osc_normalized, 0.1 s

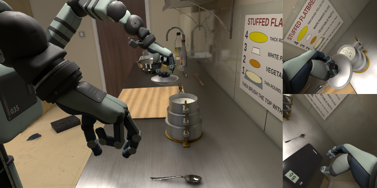R 477 -272 231, 0 1 -100, 100 0 0, 34, tips 12 16 105, 20 62 105, 6 63 105, -8 34 55. L 569 191 226, 1 0 -100, -100 1 -1, 17, tips 13 -25 104, 20 -54 105, 6 -54 105, -8 -35 47. Base. Camera 563 -536 418, -11 93 -35, 99 8 -9

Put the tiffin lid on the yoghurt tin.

[-0.001, 0.002, 0.001, 0.000, 0.000, 0.000, 0.17, 0.000, 0.000, 0.000, 0.000, 0.000, 0.000, 0.000, 0.000, 0.000, 0.000, 0.000, 0.000, -0.002, -0.001, 0.002, 0.000, 0.000, 0.000, 0.96, 0.000, 0.000, 0.000, 0.000, 0.000, 0.000, 0.000, 0.000, 0.000, 0.000, 0.000, 0.000, 0.042, -0.067, -0.006]
